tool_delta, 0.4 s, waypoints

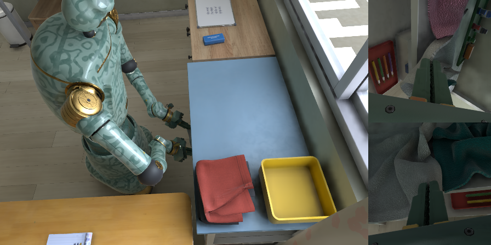R -16 1150 570, 78 62 9, 13 -2 -99, 3. L -44 1153 726, 80 57 -19, 56 -82 -11, 2. Base. Camera 1695, -5 83 55, 100 6 0

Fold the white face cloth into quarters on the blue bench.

R499500499500501501497 L500499500500500500498 B500500500
